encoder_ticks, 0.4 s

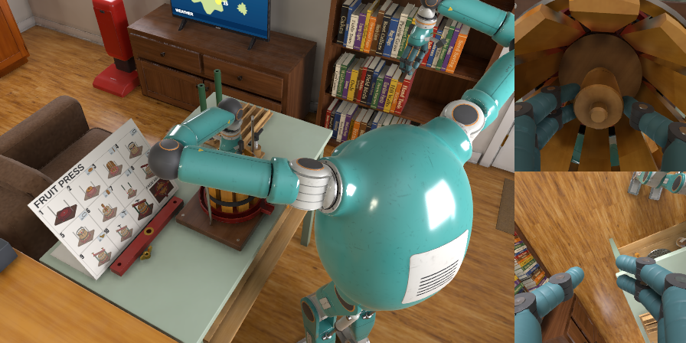R joints 116 99 -80 111 -63 103 114, 359 -360 366, 0 1 -100, -26 96 1, 32, tips 0 -25 146, 12 24 146, -12 25 147. L joints 85 84 -77 123 -87 79 3, 382 285 150, -1 2 -100, 58 -81 -2, 38, tips 0 28 145, 12 -27 147, -12 -28 146. Torso joints 474. Base. Camera -526 640 1129, 63 -31 -71, -44 -90 0
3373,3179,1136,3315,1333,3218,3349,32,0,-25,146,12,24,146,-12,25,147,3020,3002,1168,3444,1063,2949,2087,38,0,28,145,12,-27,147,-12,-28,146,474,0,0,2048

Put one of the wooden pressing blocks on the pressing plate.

3373,3179,1135,3315,1333,3218,3349,32,0,-26,146,12,24,146,-12,24,147,3010,2998,1164,3443,1052,2941,2090,25,0,24,144,12,-25,146,-12,-25,146,474,0,0,2048
